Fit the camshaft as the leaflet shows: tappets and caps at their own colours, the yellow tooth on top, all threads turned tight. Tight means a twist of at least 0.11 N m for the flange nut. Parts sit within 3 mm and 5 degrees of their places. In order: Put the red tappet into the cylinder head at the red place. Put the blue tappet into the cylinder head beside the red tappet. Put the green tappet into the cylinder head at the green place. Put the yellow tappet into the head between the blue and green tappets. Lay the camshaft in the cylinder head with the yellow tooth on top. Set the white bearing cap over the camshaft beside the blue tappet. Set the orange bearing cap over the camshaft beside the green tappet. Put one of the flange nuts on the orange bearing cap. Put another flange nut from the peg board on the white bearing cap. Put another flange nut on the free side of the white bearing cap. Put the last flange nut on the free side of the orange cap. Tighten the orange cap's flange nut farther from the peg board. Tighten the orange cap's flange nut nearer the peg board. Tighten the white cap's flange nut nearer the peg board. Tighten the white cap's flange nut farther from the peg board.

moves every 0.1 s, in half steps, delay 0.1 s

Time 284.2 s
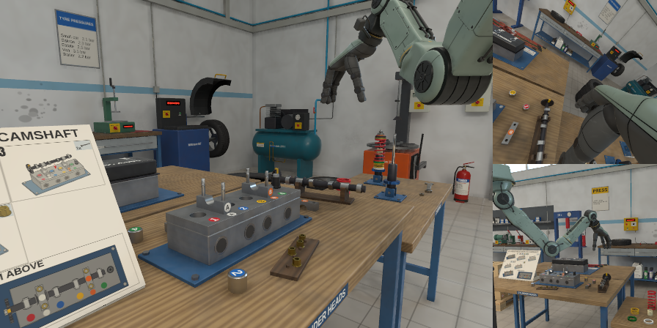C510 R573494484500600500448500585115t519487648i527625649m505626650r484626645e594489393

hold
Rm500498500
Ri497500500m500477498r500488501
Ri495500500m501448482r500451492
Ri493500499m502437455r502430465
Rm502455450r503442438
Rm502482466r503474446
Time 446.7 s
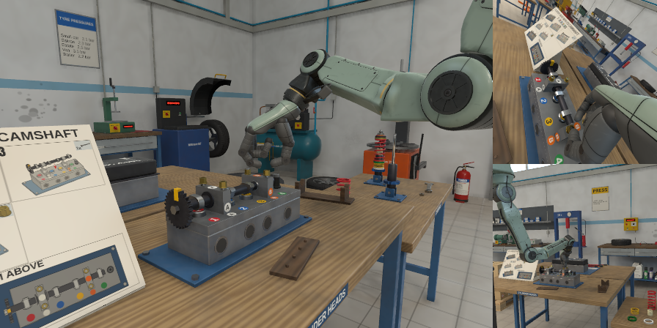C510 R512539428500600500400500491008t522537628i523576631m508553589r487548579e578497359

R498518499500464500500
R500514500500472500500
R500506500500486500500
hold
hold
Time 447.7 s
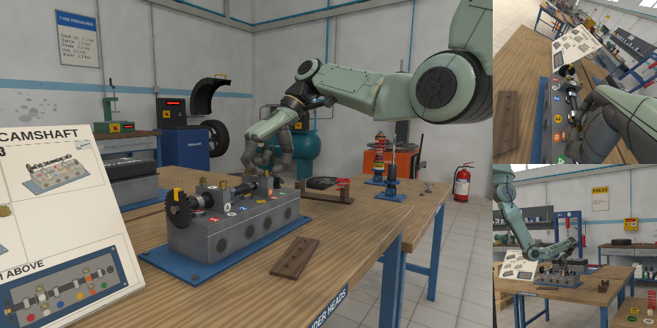C510 R514542425499600500404499471008t522537628i523576631m508553589r487548579e577496361

R507500526
R489500543
R471500533
R465502503i500497499
R481500471i500499500
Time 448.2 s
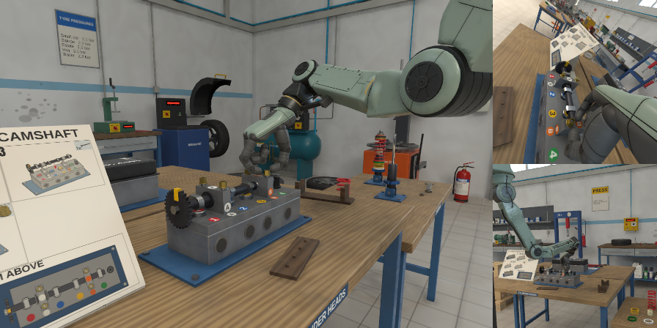C510 R510542431500600500404499471008t522537628i523576631m508553589r487548579e574494367

R508498455
R528500468500500500500
R534500496t504503499
R517500528
R492502545t501500500
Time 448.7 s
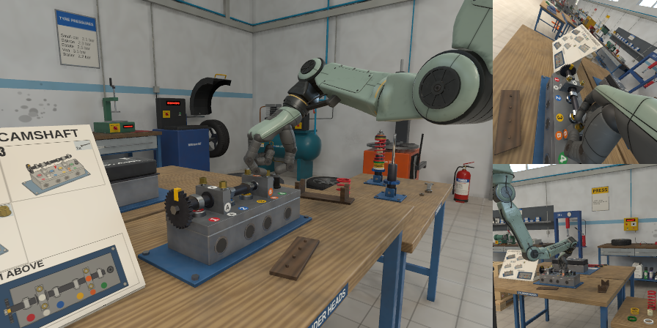C510 R515541427499600500404499471008t523537629i524577631m508553589r487548579e577496363

R472502535t499500500
R466502501t499500500
R482498469
R506498454
R527500470
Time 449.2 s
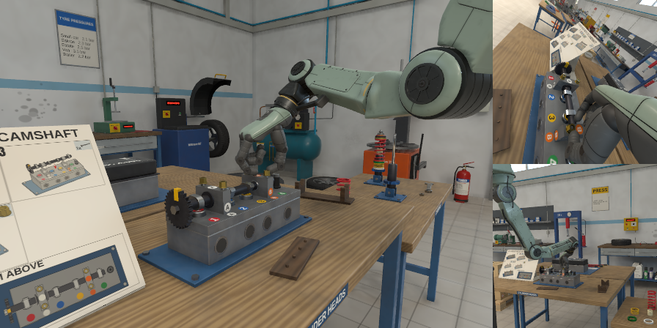C510 R511542427500600500404500472011t519534630i523576631m508553589r487548579e576495363

R534500496t504504498
R517502528t501502499
R495502544
R474500533t500499500
R465502503t500499500
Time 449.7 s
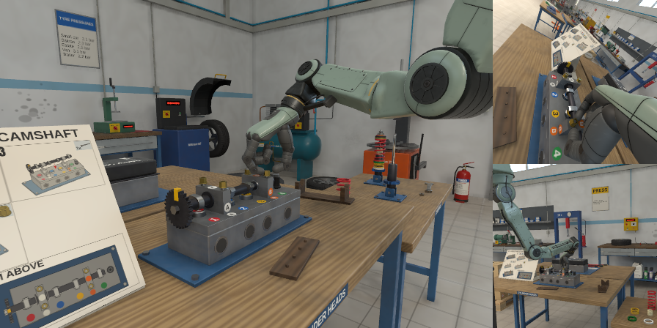C510 R512542431500600500404500471008t522538628i523576631m508553589r487548579e575494367

R481500471
R508498455
R528500468
R535500494t503503499
R517502528
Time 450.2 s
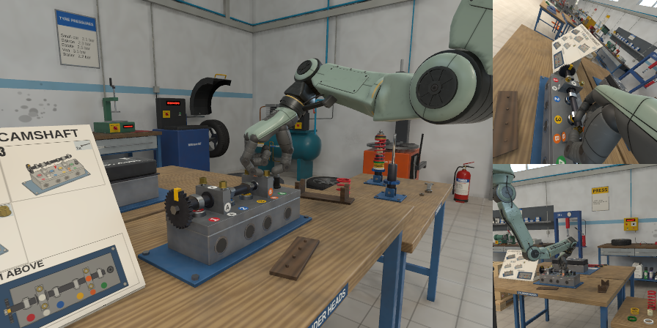C510 R515541425499600500404500472009t522537629i523576631m508553589r487548579e577496362

R492502545t500501500
R474500533
R466502501
R481500471
R506498454
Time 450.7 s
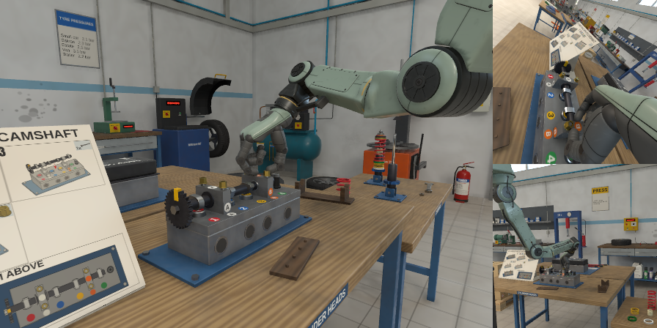C510 R510542429500600500404500472010t520535629i523576631m508553589r487548579e575494365

R528500468
R534500496t504503498
R517500528t501501499
R493502543
R474502533
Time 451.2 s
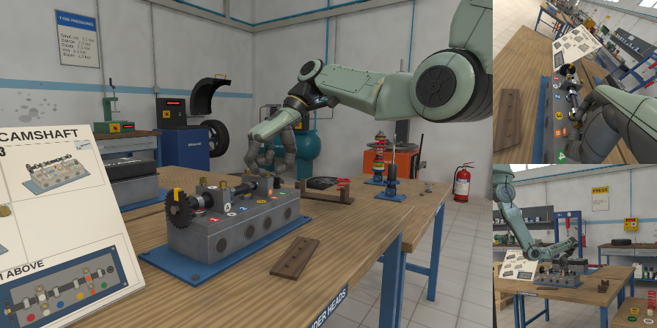C510 R514542429499600500404499471009t523537628i523577631m508553589r487548579e576494365

R465502503
R481500471
R506498454
R529500467t503501500
R535500494
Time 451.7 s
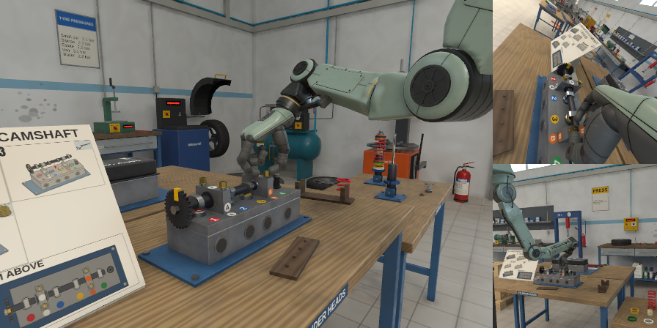C510 R513542425500600500404500471009t521536629i523576631m508553589r487548579e577496362

R517500528
R492502545
R474502533
R466502501
R482498469
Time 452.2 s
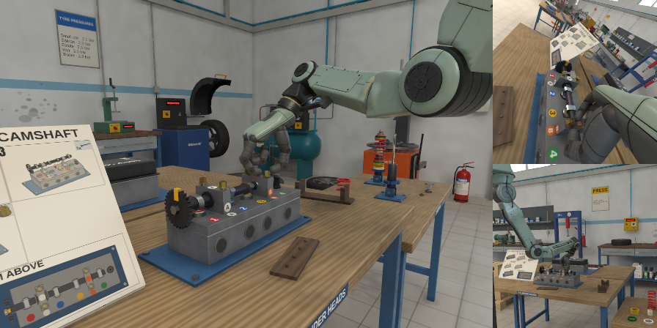C510 R510542431500600500404500471009t523537629i523576631m508553589r487548579e574494367

R506496454
R528500468
R534502496t503504499
R517502528
R492502545t500501500
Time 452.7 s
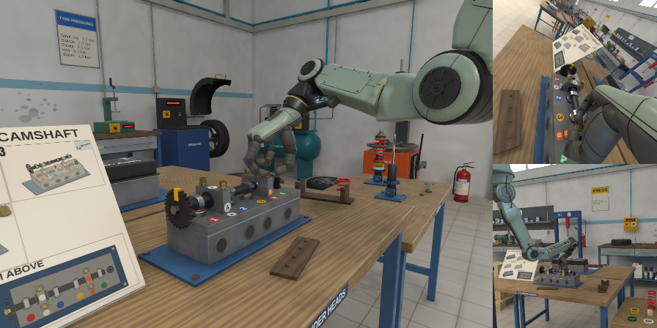C510 R515542427499600500404499471008t523538629i524577631m508553589r487548579e577496363

R474500533t499500500
R466502501t499499500
R481500471
R508498455
R528500468
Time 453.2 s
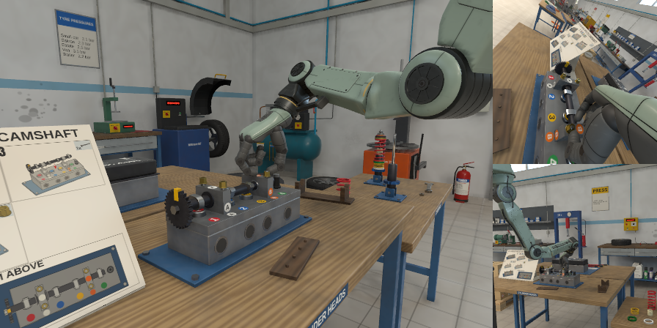C510 R511542427500600500404500472011t519534630i523576631m508553589r487548579e576495363

R534500496t503504498
R517500528t501502499
R494502546
R474502533
R466502501
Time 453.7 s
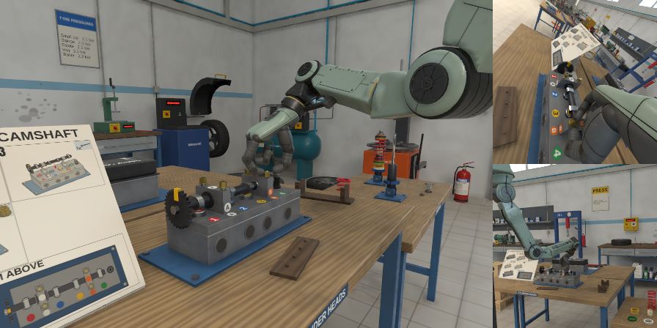C510 R512542431500600500404500471008t522538628i523576631m508553589r487548579e575494367

R481500471t500499500
R506498454
R528498468t502502499
R534500496t503503499
R517502528
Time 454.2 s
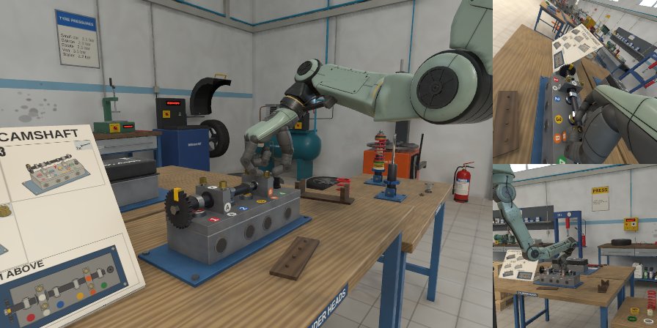C510 R515542426499600500404500472009t522537629i523576631m508553589r487548579e577496362

R493502543
R474500533
R464502507
R474500492
hold
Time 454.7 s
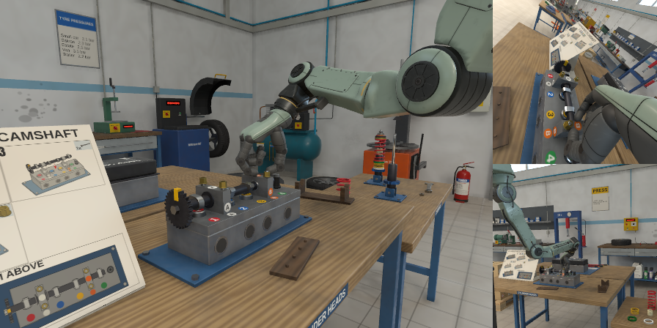C510 R509542431500600500404500471008t523537629i523576631m508553589r487548579e574493367

hold
hold
R507500478
R516500458t500500499
R529502467t503501499
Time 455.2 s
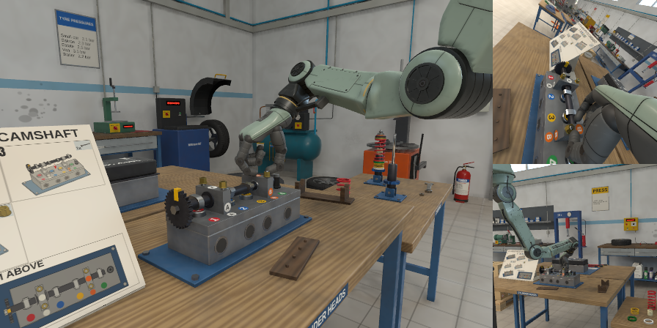C510 R511542427500600500404500472011t519534630i523576631m508553589r487548579e576495363

R535500494
R517500528
R494502546
R474502533
R465502503
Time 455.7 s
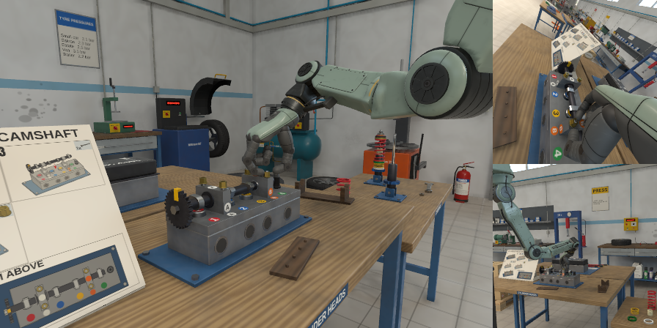C510 R512542431500600500404500471009t522537628i523576631m508553589r487548579e575494367

R481500471
R506496454
R526498467
R534500496t502504499
R517502528t501502500
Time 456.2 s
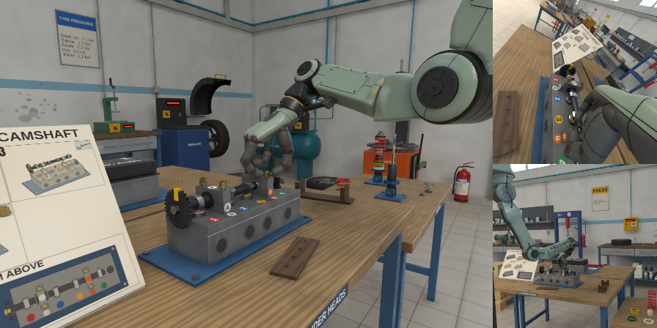C510 R515542425499600500404500472008t522537629i523576631m508553589r487548579e577496362

R492502545
R474502533t500499500
R466502501
R482498469
R506498454
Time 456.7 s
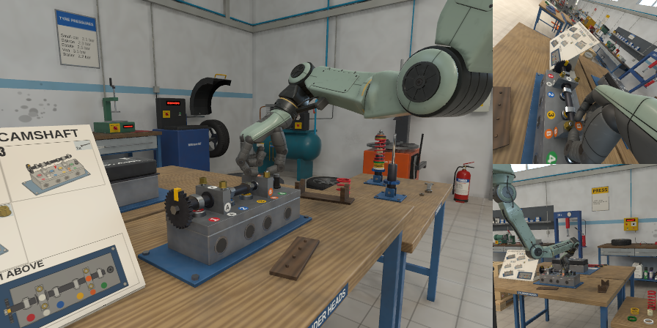C510 R510542429500600500404500472010t520535630i524576631m508553589r487548579e575494365

R519500467t502503499
R520500492t503504498
R507502526t501502499
R492502545
R479500529
